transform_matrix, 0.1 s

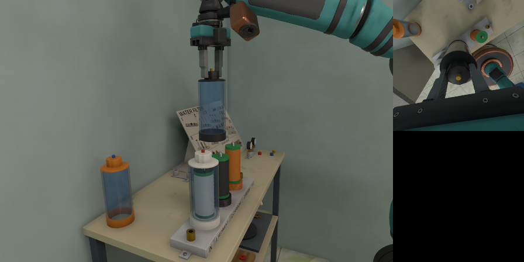R 557 247 417, 0 0 -100, -16 -99 0, 42. Camera 119 827 421, 64 -74 -23, -76 -65 -3
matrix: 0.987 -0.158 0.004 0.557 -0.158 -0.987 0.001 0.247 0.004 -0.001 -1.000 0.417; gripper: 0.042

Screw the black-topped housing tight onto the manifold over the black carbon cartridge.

matrix: 0.999 -0.047 -0.004 0.533 -0.047 -0.999 0.005 0.246 -0.005 -0.005 -1.000 0.402; gripper: 0.033
